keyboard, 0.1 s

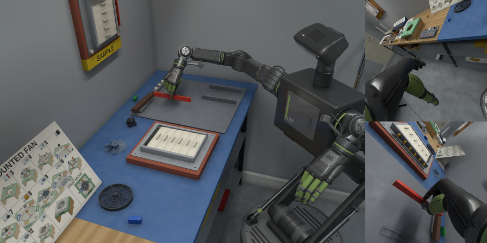R -81 859 1507, -24 97 -4, -35 -12 -93, 0, tips 15 37 124, 16 55 125, 7 44 66, -9 40 59, -20 38 54. L 366 743 723, 0 100 0, 89 0 46, 96, tips 15 12 123, 21 -106 124, 4 -106 125, -13 -107 122, -28 -104 102. Base. Camera 1744, -2 56 83, 100 3 0

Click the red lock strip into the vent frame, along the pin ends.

R> d5 r2 s22
